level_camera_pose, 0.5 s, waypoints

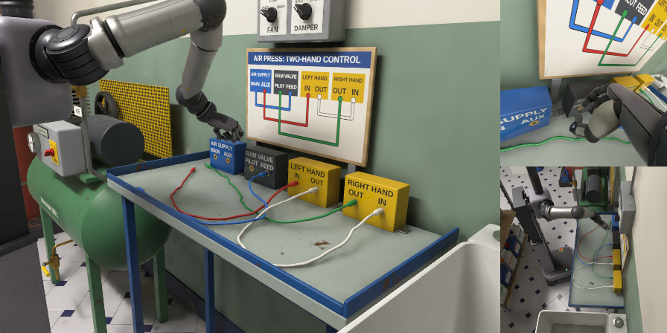R -60 257 1182, 9 88 47, 98 0 -18, 8, tips 15 24 91, 15 54 92, 5 36 62, -8 34 56. Base. Camera 386, 0 27 96, 100 -1 0
R485564546509588547598500482008t500500500i500500500m500500500r500500500 B500500500

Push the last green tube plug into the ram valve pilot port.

R483584549484587546594499534008
